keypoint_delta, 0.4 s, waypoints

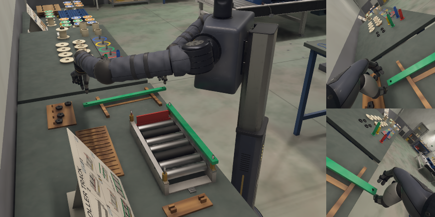R -13 751 1672, 0 100 0, -40 0 92, 35, tips 15 22 125, 24 72 125, 6 72 125, -10 40 66, -21 39 59. L -396 713 1492, 1 100 -1, 44 -1 -90, 34, tips 14 -23 125, 24 -72 125, 7 -71 125, -10 -40 66, -21 -39 60. Base. Camera 830, -1 49 87, 100 2 0

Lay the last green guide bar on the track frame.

R501520500500499496497499504t500500500i500500500m500500500l500500500 L493559509497501496498500506t500500500r500500500l500500500 B500500500
